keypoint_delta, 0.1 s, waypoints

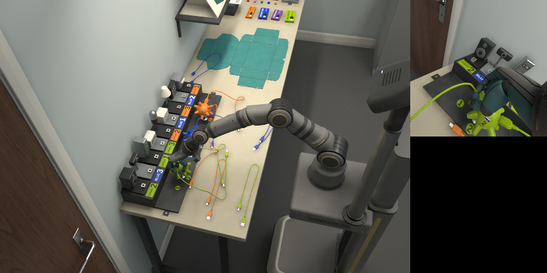R -208 1381 964, -4 96 -28, -99 0 11, 0, tips 15 30 90, 16 44 92, 5 36 56. Base. Camera 1491, -5 77 64, 100 7 0

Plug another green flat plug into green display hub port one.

R501506507504499499495499500t501514493i503487491m500501497 B500500500
